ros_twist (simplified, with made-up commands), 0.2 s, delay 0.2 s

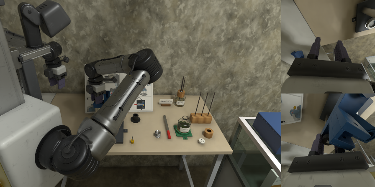R 460 23 183, 0 0 -100, -37 -93 0, 29. L 382 200 259, 0 0 -100, 1 -100 0, 42. Base. Camera -232 -535 763, 78 35 -52, 44 -90 6

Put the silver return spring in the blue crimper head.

right_twist: {linear: {x: 0.000, y: 0.000, z: 0.000}, angular: {x: 0.00, y: 0.00, z: -0.58}}
right_gripper: {position: 0.000}
left_twist: {linear: {x: 0.000, y: 0.000, z: 0.000}, angular: {x: 0.00, y: 0.00, z: 0.00}}
left_gripper: {position: 0.042}
cmd_vel: {linear: {x: 0.000, y: 0.000}, angular: {z: 0.00}}
